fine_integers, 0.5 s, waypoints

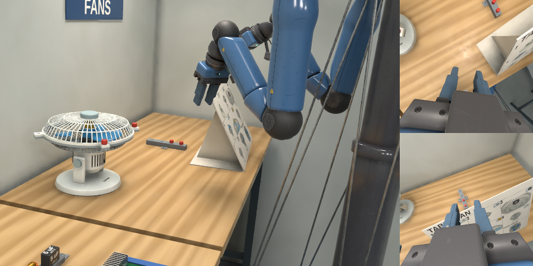R 496 -110 1226, 76 19 -62, 24 -97 0, 30. L 388 137 1108, 36 -9 -93, -24 -97 0, 32. Base. Camera -471 1150 1376, 62 -73 -27, -74 -66 8
49621,-10985,122616,-27121,-3343,-13109,3028,38794,13681,110803,30196,-3743,5751,3243,0,0,0

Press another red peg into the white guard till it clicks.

49666,-10990,122593,-27130,-3338,-13106,3028,38846,13658,110808,30189,-3744,5754,3243,11,177,-356
